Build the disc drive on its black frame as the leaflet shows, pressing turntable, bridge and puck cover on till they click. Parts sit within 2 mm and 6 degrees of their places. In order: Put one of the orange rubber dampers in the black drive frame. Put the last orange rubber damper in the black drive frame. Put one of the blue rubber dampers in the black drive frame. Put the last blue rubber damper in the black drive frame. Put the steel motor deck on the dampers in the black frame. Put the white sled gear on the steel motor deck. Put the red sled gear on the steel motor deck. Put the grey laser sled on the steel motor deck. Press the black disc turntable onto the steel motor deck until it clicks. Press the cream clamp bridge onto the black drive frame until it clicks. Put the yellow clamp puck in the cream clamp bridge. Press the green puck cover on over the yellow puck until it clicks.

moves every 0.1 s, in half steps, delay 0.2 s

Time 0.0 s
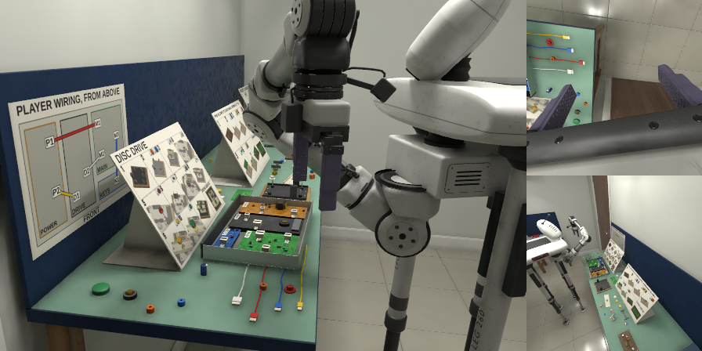C518 R516551378500600500521500402110e502536456

hold
B500498497
B500492490
B501484480
B501476470
B501470462
B501464455
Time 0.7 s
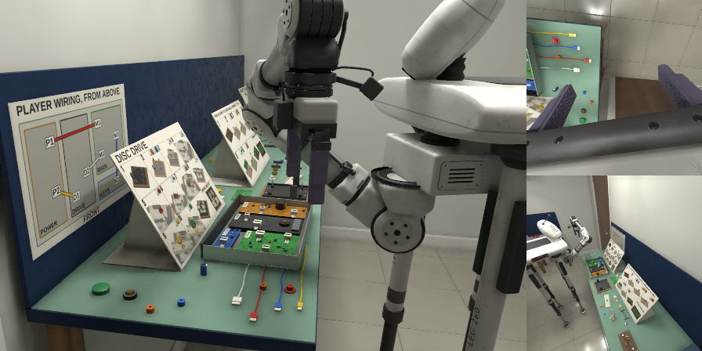C518 R511551389500600500516500401110e501536468

B501461451
B500459448
B500459448
B500460450
B501464455
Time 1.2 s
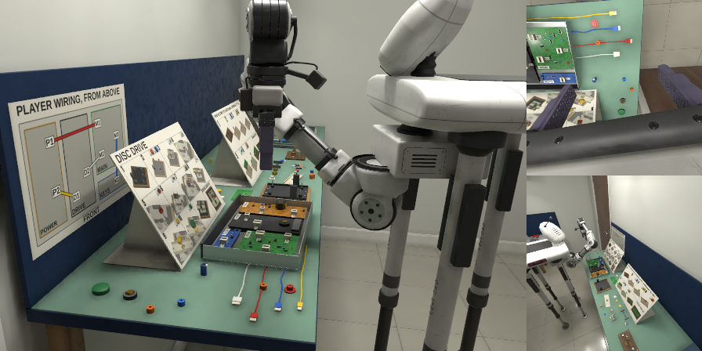C518 R498551430500600500499500400110e502536509

B501469461
B501476469
B500483478
B500491488
hold
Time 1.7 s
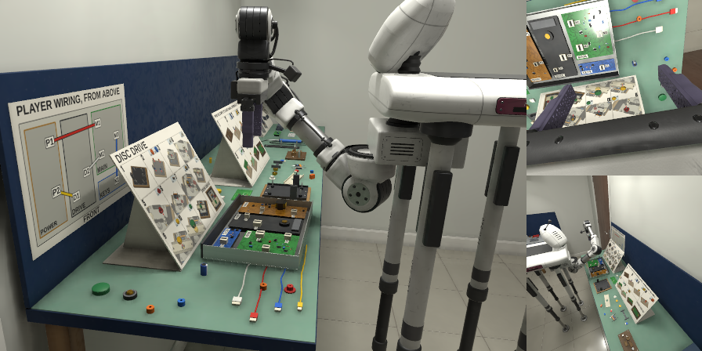C518 R493551461500600500487500401110e506536537

hold
hold
hold
R500502500500500500460
R493508492500500500460
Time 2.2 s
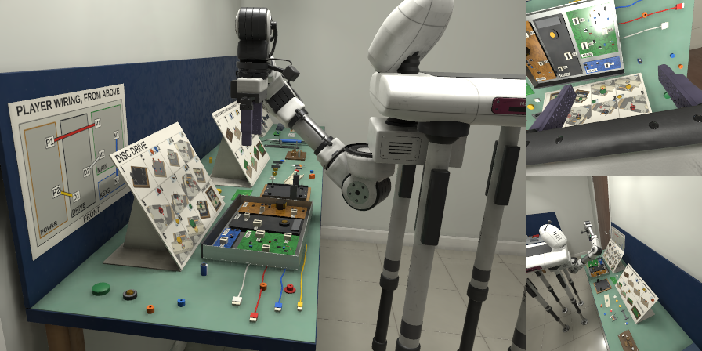C518 R493551463500600500485500401110e508536542

R485516483500500500460
R470534469
R456550454500500500460
R446562442500500500460
R441566437498500501460
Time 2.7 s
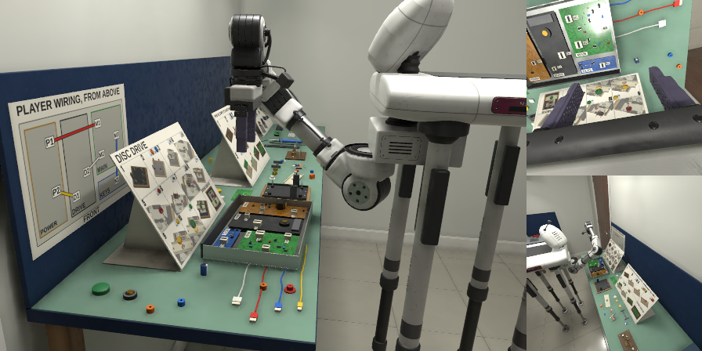C518 R487558458500600500485500401074e504538538

R439570434498500501469
R436570433
R438570432
R437570435
R437570435
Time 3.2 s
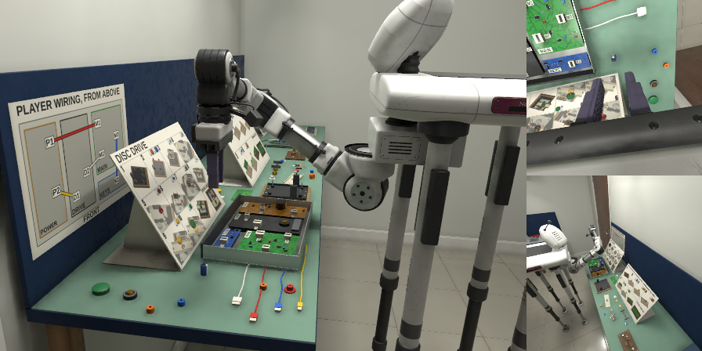C518 R472575441501600500485500401029e494545524

R436572433
R438572432
R439572434
R441576437
R444580443
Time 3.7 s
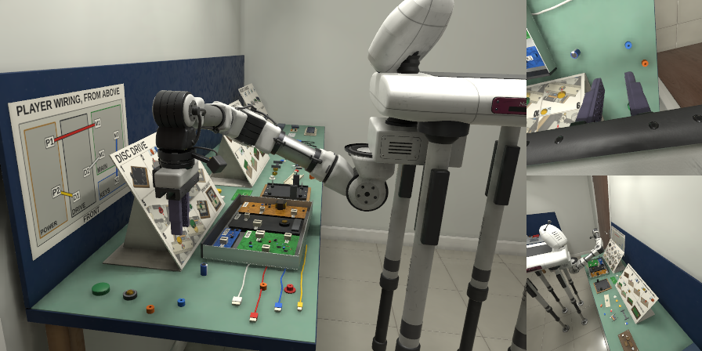C518 R457594424501600501486501401029e486555508

R454582451498500501500
R463576462
R477560477
R488540488
R498520497
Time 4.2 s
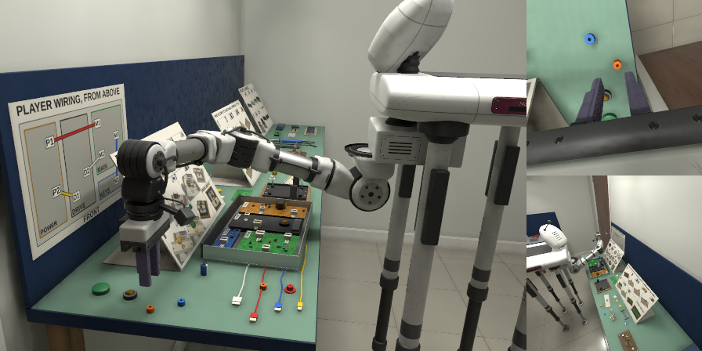C518 R447612413501600500486500401029e483564496

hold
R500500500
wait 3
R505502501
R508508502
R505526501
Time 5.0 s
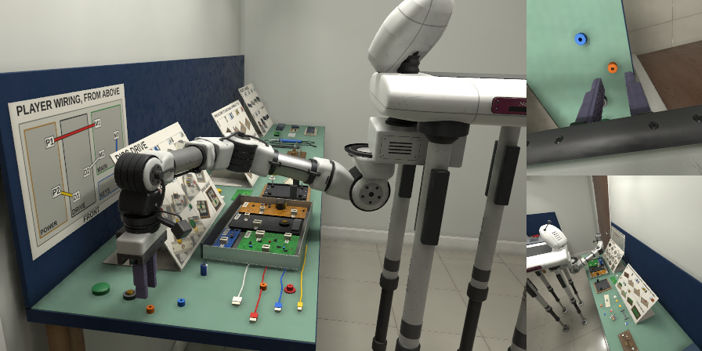C518 R446616412500600500486500401029e483567496

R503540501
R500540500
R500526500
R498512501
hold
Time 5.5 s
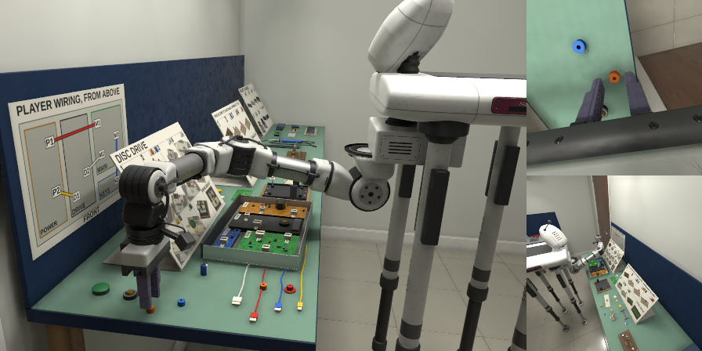C518 R448623413500600500486500401029e482570497

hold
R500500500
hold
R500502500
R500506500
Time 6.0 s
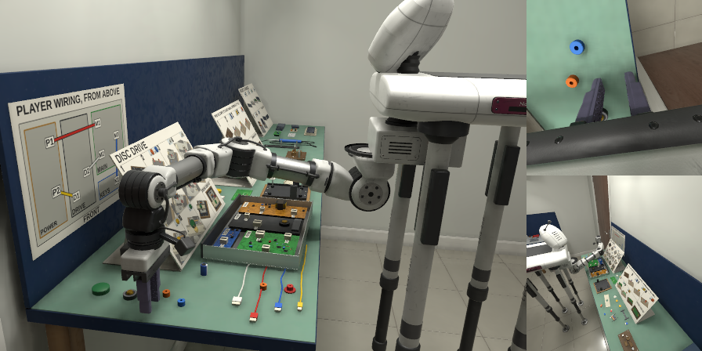C518 R448624413500600500486500401029e481570497

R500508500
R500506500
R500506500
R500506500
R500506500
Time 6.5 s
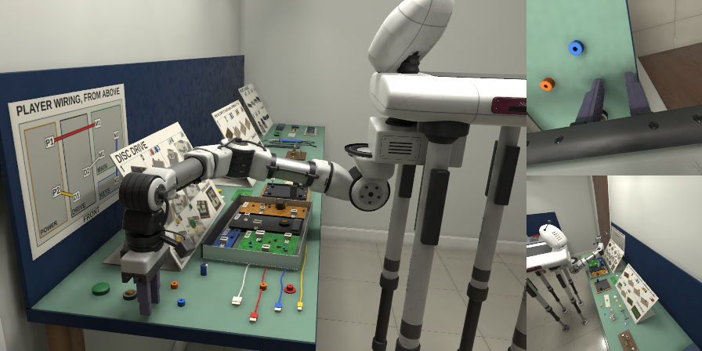C518 R448625413500600500486500401029e481571497

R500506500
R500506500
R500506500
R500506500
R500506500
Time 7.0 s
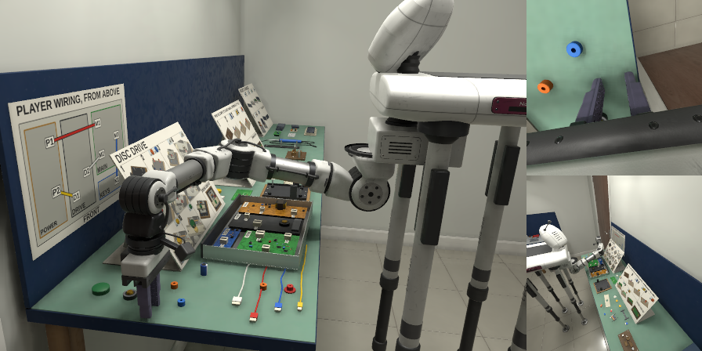C518 R447627413500600500486500401029e481572497

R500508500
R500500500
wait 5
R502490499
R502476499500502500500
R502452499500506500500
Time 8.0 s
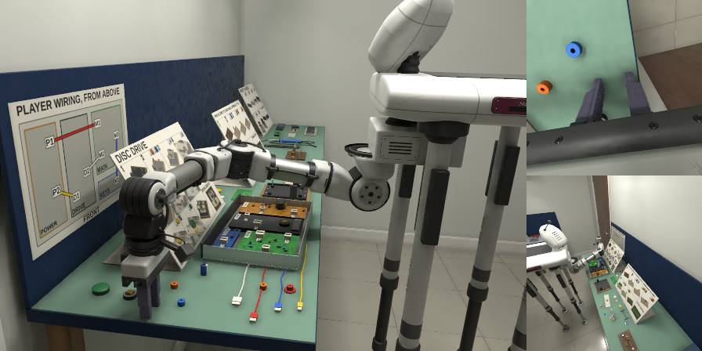C518 R448627413500600500486500401029e481572497

R503438505500510500500
R506438522500518500500
R513450541500526500500
R520470560500532500500
R525488572500534500500
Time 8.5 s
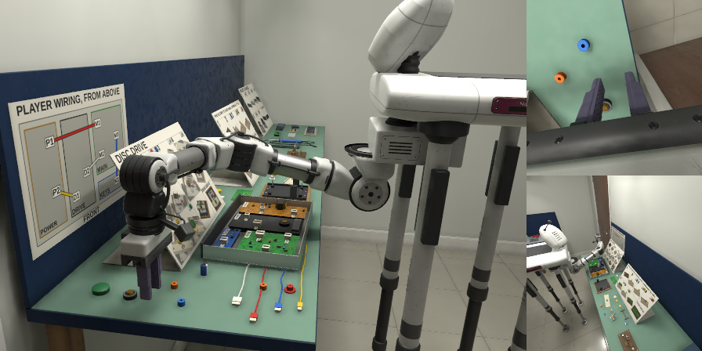C518 R449614415500600500476500403029e483564501

R524506574502534499500
R520520565502532499500
R514526543501524497500
R508524521499516498500
R504516507500508500500
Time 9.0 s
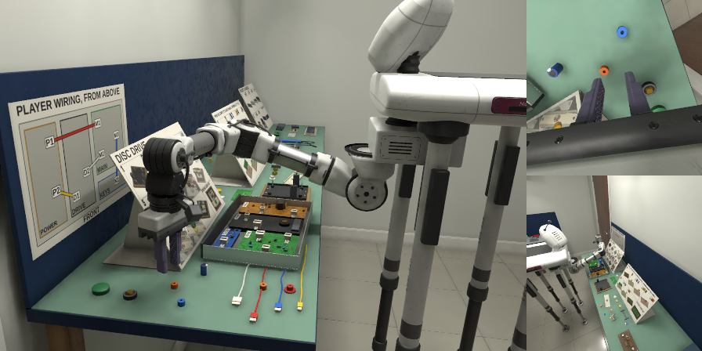C518 R454614432499600500449500414029e485562518

hold
hold
hold
R497508499
R497516499
R497532499
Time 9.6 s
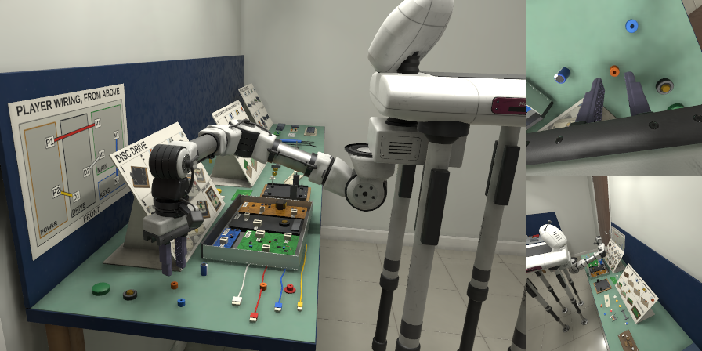C518 R455616434500600500445500416029e485563520

R498540501
R500538500
R500526500
R500516500
R500510500
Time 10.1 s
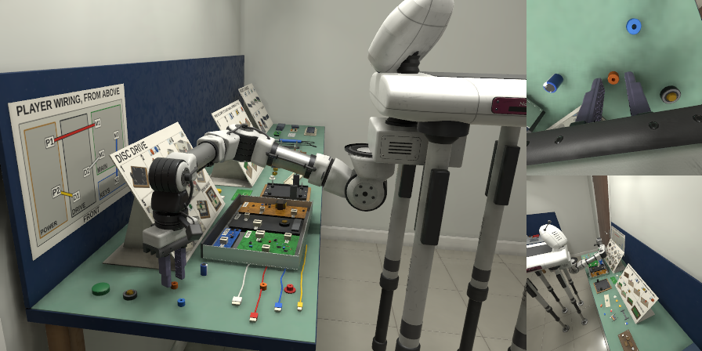C518 R454624434500600500445500416029e484567520

hold
hold
R500500500500500500471
hold
hold
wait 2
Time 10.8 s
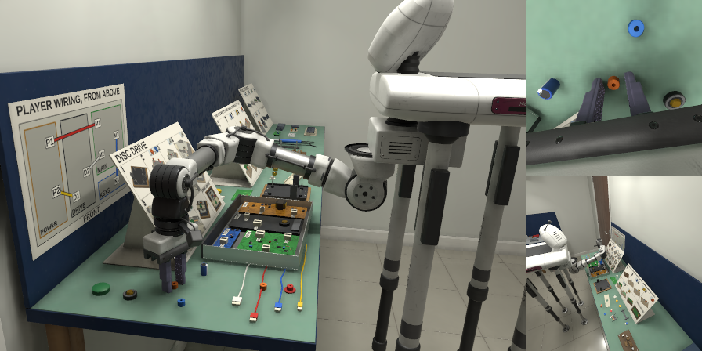C518 R454626434500600500445500416029e483567520

hold
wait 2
R500486500
R500470500
R501444502
R505424509
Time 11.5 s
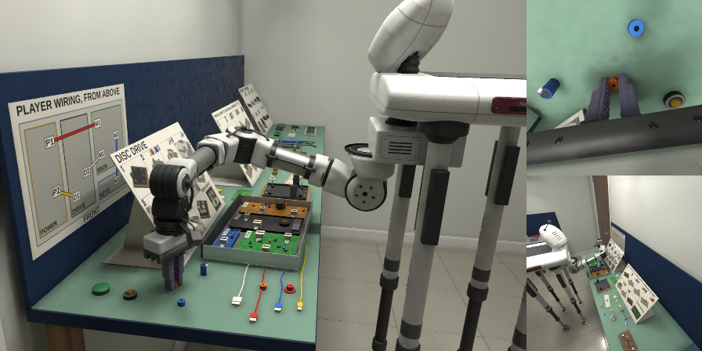C518 R454625434500600500445500416013e484566520

R512416528
R518420550
R527438575
R534456591501500497500
R539476603
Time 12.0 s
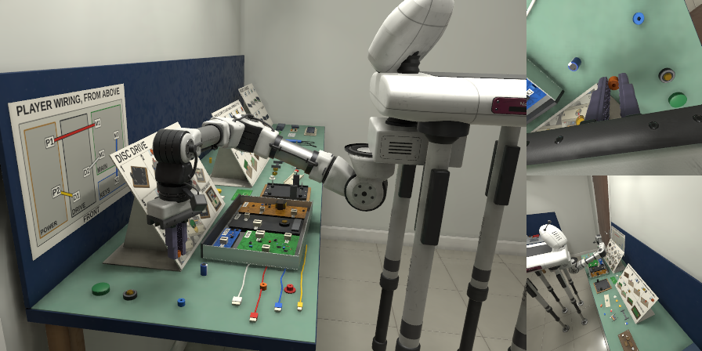C518 R457606441499600500445499416013e489557528

R540490604
R541498606
R542500608
R540502609
R540502609
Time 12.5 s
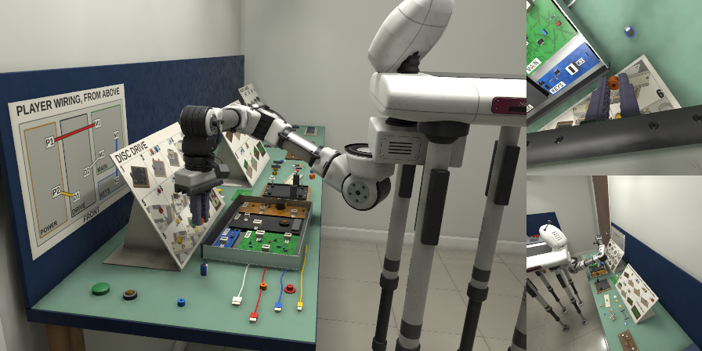C518 R467601467500600499445499416013e501557553

R542502608e577512584
R541502606
R539502607
R540502609
R540500609e603512562
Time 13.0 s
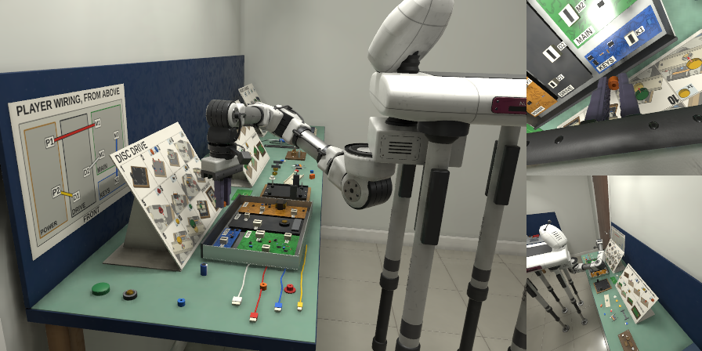C518 R477601494500600499445499416013e521561575

R541500606e615494552
R541500606e616500545
R539500607e618496534
R539502607e614504527
R541500606e615498517
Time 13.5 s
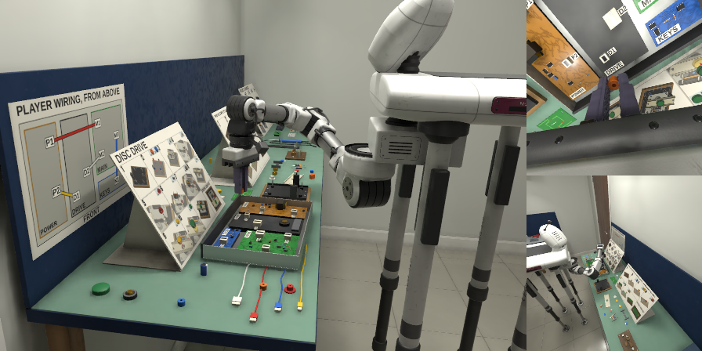C518 R487601522500600499445499416013e549563588

R541500606e613500509
R539500607e611490498
R539504607e603492492
R539506607e587508494
R538514601e578508490
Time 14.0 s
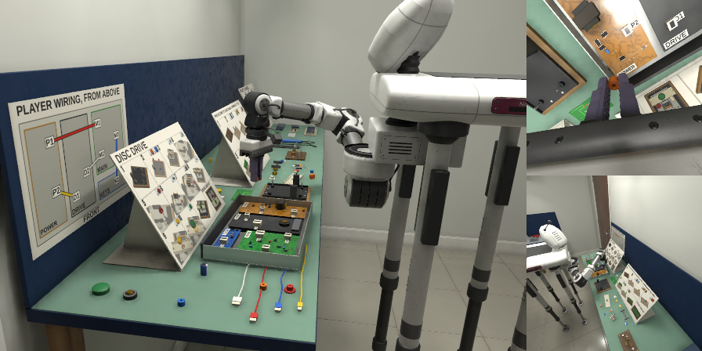C518 R496601546500600499445499416013e573563590

R534524591e571498485
R525536564
R513544537
R504544514
R502534503
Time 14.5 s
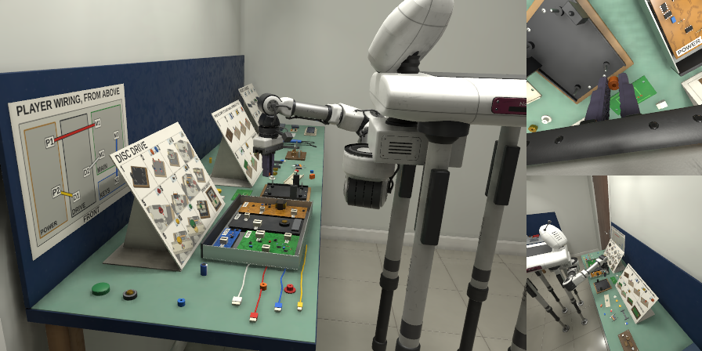C518 R505606570500600499445500416013e592564588

R500520500
hold
hold
hold
hold
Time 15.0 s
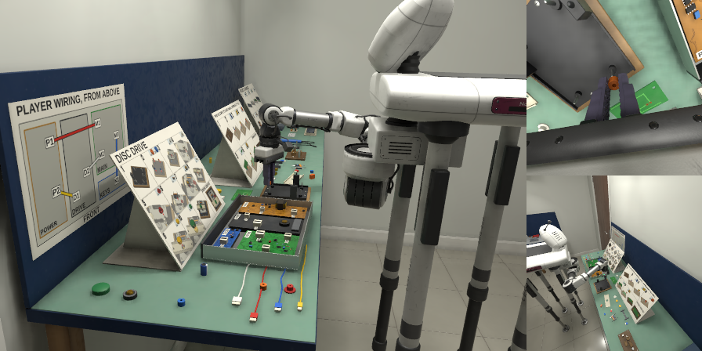C518 R505613572501600500445500416013e593568589

R504500500
R507500500
R507504500
R503508501
R500512500
R500512500
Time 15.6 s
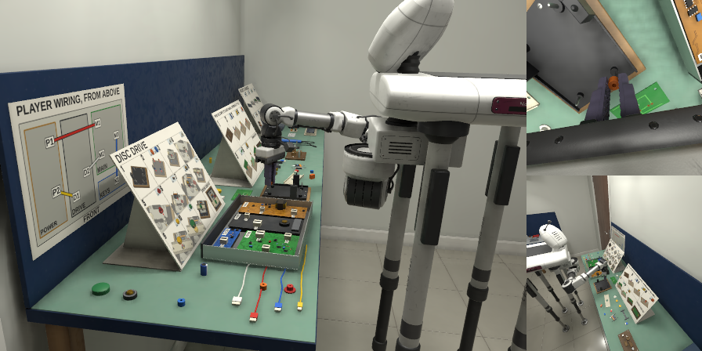C518 R506614572500600499445500416013e594569588

R500512500
R500512500
R500512500
R500512500
R500512500
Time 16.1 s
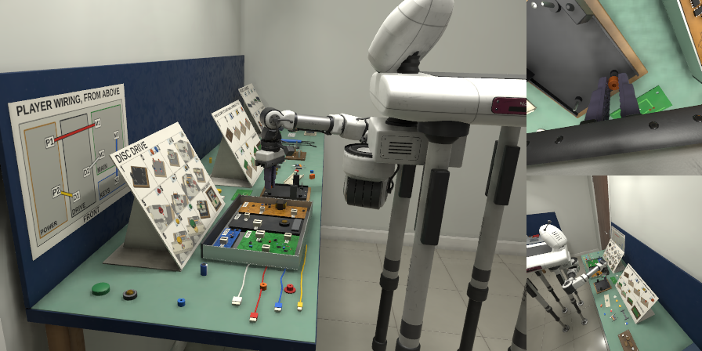C518 R506617572501600499445500416013e594570589

R500512500
R500512500
R500510500
R500506500
hold
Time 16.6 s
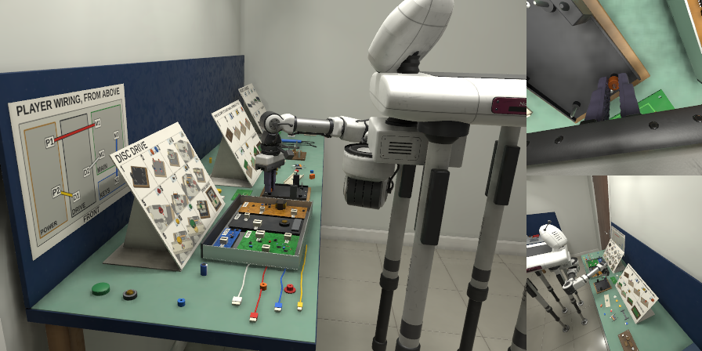C518 R506620572501600500445500416013e595572589

hold
R500500500500500500514
R500500500500500500508
hold
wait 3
R500494500
